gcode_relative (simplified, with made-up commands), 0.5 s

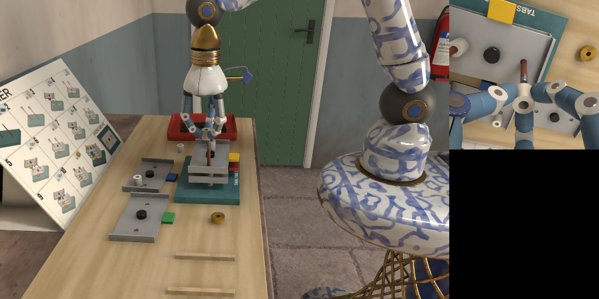R 503 46 173, 0 0 -100, 24 97 0, 14, tips 0 -15 146, 13 8 146, -13 8 146. Base. Camera 440 758 487, 3 -89 -45, -100 -4 2

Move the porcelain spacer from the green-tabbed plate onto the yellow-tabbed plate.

G91 G1 X-5.2 Y-1.1 Z-9.7 A0.0 B0.0 C0.0 S0.4
M100 (middle) -1.2 -0.6 -0.3
